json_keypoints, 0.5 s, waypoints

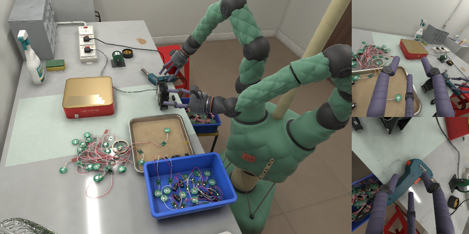R -4 -627 45, 47 -41 -78, 59 -51 63, 58. L 337 -423 215, 19 -97 -17, -62 -26 74, 54. Camera 985 -111 842, -65 -28 -71, -47 88 9
{"right": {"points": [-60.7, -578.0, 138.0, -26.9, -607.5, 20.1, 19.1, -647.1, 68.9]}, "left": {"points": [314.2, -307.5, 235.6, 314.1, -433.0, 242.1, 360.6, -413.8, 187.2]}}

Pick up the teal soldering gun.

{"right": {"points": [-57.0, -582.5, 123.7, -11.2, -621.4, 18.0, 11.8, -641.3, 42.6]}, "left": {"points": [314.3, -307.4, 235.4, 314.1, -432.9, 242.0, 360.6, -413.7, 187.1]}}
